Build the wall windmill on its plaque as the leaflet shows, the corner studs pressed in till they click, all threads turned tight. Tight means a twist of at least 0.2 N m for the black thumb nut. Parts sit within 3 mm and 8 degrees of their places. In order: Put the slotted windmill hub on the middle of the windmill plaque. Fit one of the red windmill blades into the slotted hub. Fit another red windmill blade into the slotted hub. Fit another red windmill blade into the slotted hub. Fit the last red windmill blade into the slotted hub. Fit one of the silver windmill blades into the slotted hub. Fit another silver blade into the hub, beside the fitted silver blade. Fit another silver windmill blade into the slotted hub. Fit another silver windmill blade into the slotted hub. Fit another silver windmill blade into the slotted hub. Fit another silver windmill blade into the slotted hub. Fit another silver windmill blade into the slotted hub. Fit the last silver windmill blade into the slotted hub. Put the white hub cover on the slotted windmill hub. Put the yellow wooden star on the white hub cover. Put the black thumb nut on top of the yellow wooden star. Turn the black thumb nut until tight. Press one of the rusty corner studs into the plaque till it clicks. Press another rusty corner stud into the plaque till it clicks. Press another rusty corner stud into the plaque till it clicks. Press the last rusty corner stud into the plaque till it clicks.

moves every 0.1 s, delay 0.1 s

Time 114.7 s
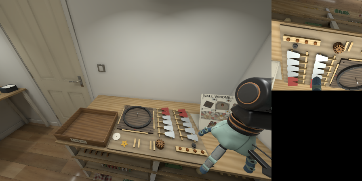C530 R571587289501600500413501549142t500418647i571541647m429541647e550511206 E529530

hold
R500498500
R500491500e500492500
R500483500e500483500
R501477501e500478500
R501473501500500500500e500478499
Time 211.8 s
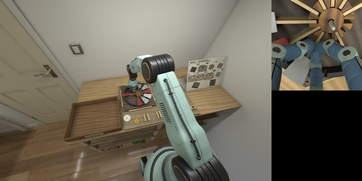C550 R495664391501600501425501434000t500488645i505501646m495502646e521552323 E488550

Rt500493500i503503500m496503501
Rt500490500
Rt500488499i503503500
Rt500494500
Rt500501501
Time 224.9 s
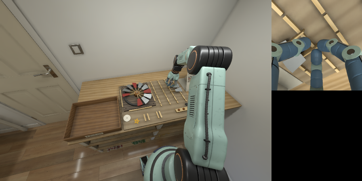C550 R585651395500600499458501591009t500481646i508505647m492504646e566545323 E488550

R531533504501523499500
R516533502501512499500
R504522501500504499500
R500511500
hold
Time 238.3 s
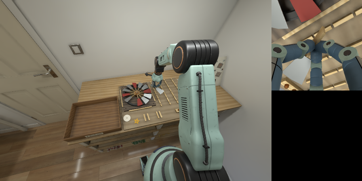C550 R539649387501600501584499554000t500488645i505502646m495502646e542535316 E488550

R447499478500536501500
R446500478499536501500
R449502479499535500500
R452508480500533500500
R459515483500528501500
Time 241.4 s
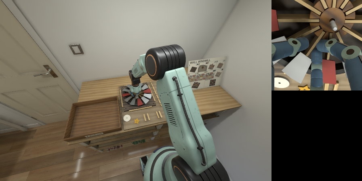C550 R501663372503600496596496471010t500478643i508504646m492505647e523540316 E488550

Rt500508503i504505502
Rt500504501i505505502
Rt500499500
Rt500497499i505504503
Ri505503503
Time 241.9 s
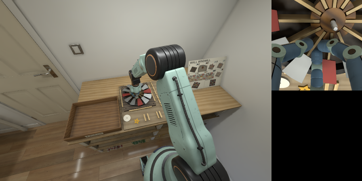C550 R501663372503600497596496471008t500484646i509506646m492505647e523540316 E488550

Ri505503504
R501496500i505502504
R501491501i504502503
R501488501i502501501
R500487500i498500498
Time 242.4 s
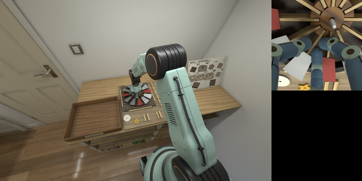C550 R501661372503600496596496471011t500483646i512506650m492505647e524539315 E488550

Rt500499500i497499497
R500498500t500499501i497499498
Rt500499501
hold
R500499500t500498500i508504499m491505499
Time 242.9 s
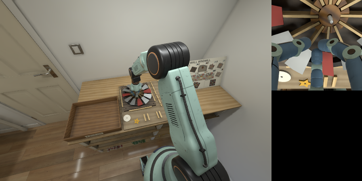C550 R501658372503600496596496471010t500482646i509505647m492505647e524537314 E488550

R499495499t500487500i519511500m481511500
R498490497500497500500t500476500i527515500m472516500
R496487488500489500500
R492486479500480501500
R489491471500473502500
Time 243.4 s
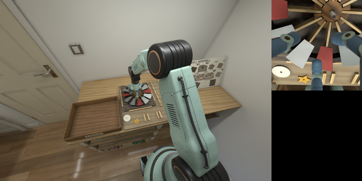C550 R500653368503600497598497482063t500459647i534519647m466520647e524532309 E488550

R487497466500468501500
R486500465500466501500i501501500
R486500464500464501500
R487500463500464501500
R487500464500466501500
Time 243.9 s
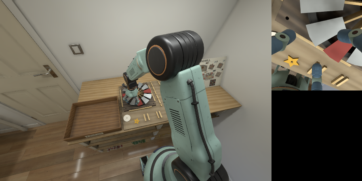C550 R493652352502600499593498537070t500457647i537521647m463522647e522526301 E488550

R486500463500465501500
R487501465500466501500
R487508465499466501500
R488517467499468501500
R491526478500478501500
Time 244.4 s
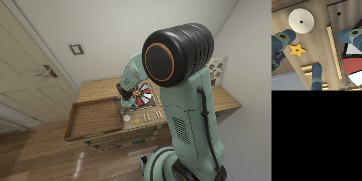C550 R485654330501600500545499589070t500457647i537521647m463522647e517522292 E488550

R495530488500489500500
R499524496500496500500
R500515499
R500507500
R500502500
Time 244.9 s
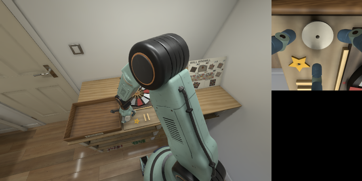C550 R483666325501600501530499595070t500457647i537521647m463522647e512527295 E488550

hold
hold
R499506501t500501500i499499500m501499500
R498512501499500500500t500508499i490494498m510494498
R498514501t500501500i498499500m502499500
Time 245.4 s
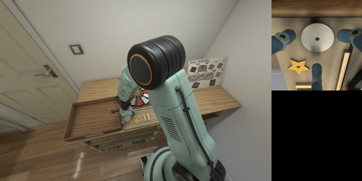C550 R483668326501600500530500595069t500458647i536521647m463521647e511528296 E488550

R499512500t500511497i486492496m514492496
R500507500t500498501i504502501m497502501
Rt500497501
hold
hold
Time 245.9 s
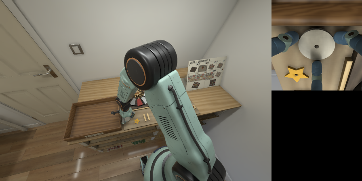C550 R482672326501600500530500595061t500461647i533519647m467519647e509531299 E488550

Rt500506500i495497500m505497500
Rt500506500i495497500m505497500
Rt500506500i495497500
Rt500506500i495497500m505497500
Rt500506500i495497500m505497500
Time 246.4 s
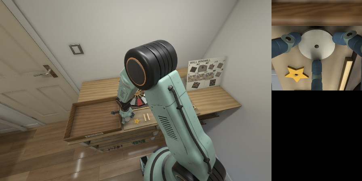C550 R482672326501600500530500595053t500466647i530517647m470517647e509531299 E488550

Rt500506500i495497500m505497500
Rt500503499i496498499m504498499
Rt500505498i492496497m507496497
Ri493496497
R500500500t500507498i491495497m508495497
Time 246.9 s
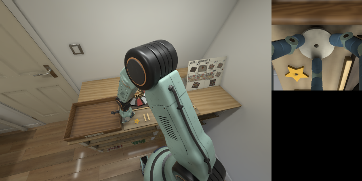C550 R482672326500600500530500595041t500473646i525514646m475514646e509531299 E488550

R500497499i491495497m509495497
R500489499t500507498i490494497m511494497
R500480500t500508498i489494496m512494496
R501466503t500509497i488493495m513493495
R502457507500499500500i487493494m514493494
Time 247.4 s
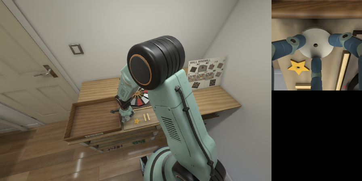C550 R482665326501600500530500595040t500473646i525514646m475514647e511528296 E488550

R508462521500497500500
R513474537500495500500
R517487549500494500500
R518496552500493500500
R519500553500493499500
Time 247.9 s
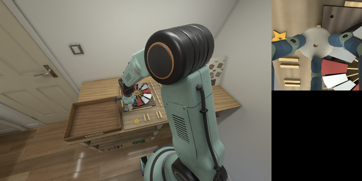C550 R489651343500600500523500597040t500473646i525514646m475514647e521522294 E488550

R519501552501493499500
R518501551501493500500
R519500553501493500500
R518500550501494500500
R516501544501495500500
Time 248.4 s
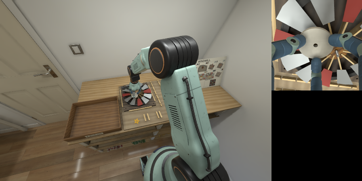C550 R499651372501600500510500600040t500473646i525514646m475514647e525532308 E488550

R511505530501496500500
R505507516
R502505506
hold
hold
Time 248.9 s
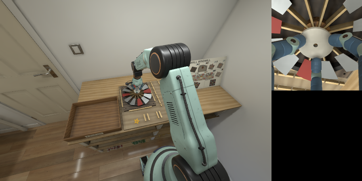C550 R504653383501600500505500600040t500473646i525514646m475514647e527539316 E488550

hold
R499500501499499499500
R498501502
R499502502499500499500
R500503501
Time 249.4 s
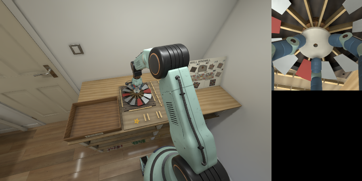C550 R503653384501600499504500600040t500473646i525514646m475514647e526540317 E488550

R500505500
R500508500
R500510500
R500511500
R501511499
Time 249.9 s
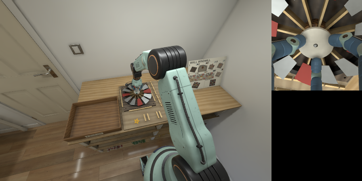C550 R503658384502600499504501600040t500473646i525514646m475514647e525543319 E488550

R501510499
R500505500
hold
hold
Rt500510496
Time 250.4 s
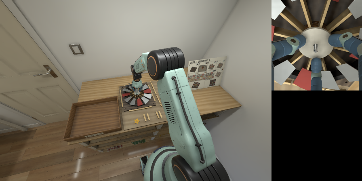C550 R503660384502600499504501600040t500473646i525514646m475514647e525544320 E488550

Rt500506498i490495497m510495496
Rt500499499i498499499m503499498
Rt500494500i503502500m497502500
Rt500494500i504503500m496503500
Rt500495501i505503501m496503501
R500499500i503501501
R500498500i501500500
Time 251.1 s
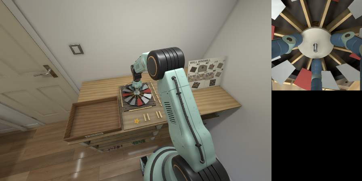C550 R503660384502600499504501600049t500467646i528516646m472516646e525544320 E488550

R500496500
R500493500
R500490500
R500487500
R500487500
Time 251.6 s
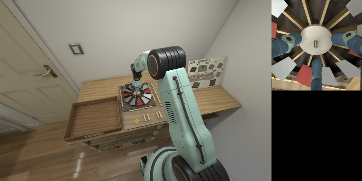C550 R503656384502600499504501600051t500466647i529516646m471517647e526542318 E488550

R500491500
hold
hold
hold
Rt500498501i502502501m498501501
Rt500486504i512507504m488507503
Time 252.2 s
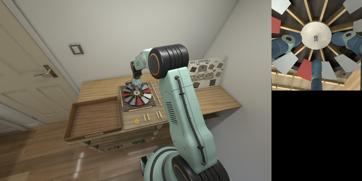C550 R503653384502600499504501600051t500466647i529517646m471517647e526540317 E488550

Rt500472504i527516504m473516503
Rt500459500i536521500m464521500
Rt500468497i531518496m469518496
Rt500479496
Rt500491497
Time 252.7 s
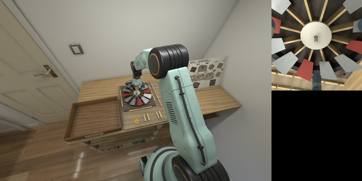C550 R503653384502600499504501600142t500422648i568540648m432539647e526540317 E488550

hold
Rt500499499
R500499500t500513500i490494500m511494500
R500497499
R500496496t500511500i490494500m510494500
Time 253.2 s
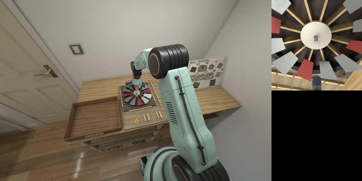C550 R503653384502600499504501600134t500425647i565538647m435538647e526540317 E488550

R500497490t500506499i491495499m510494499
R499498485t500505500i490494500m510494500
R499499480500499500500t500505500i490494500m511494500
R499500475t500506500i490494500m511494500
R499500472500499501500t500507500i490494500m511494500
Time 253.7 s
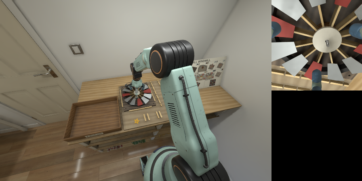C550 R503652376502600499504501600103t500436647i550529647m451529646e526536313 E488550

R499499471500498501500t500508500i490494500m511494499
R499500470t500509500i490494497m510494495
R499500470t500509500i490494493m510494491
R499500470500499500500t500509500i490494489m510494488
R499500470t500509498i493496491m504498494
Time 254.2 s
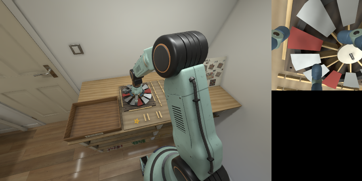C550 R502652360501600500502500600069t500449647i534520642m468519640e526528305 E488550

R499500470499499500500t500512492m503498494
R499500471499498500500t500512489i497499496m501499497
R499500471t500511489i500500499m500499500
R499500470500499500500t500506498i496498497m504498498
R499500470500499500500t500498503i500500499m501500500
